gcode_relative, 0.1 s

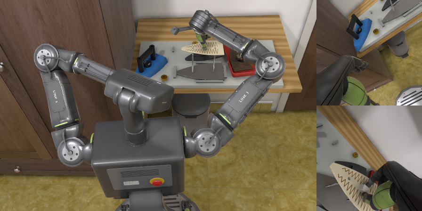R 508 -282 181, -2 -23 -97, 100 -8 0, 4, tips 16 34 124, 16 60 125, 7 45 63, -10 43 56, -22 42 51. L 230 -7 132, -12 0 -99, -99 0 12, 96, tips 15 12 123, 21 -106 124, 4 -106 125, -13 -107 122, -28 -104 102. Base. Camera -554 -101 1074, 64 3 -77, -4 -100 -7

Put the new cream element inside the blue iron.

T1 G91 G1 X-0.3 Y0.3 Z-7.3 A0.0 B0.0 C0.0 S0.0
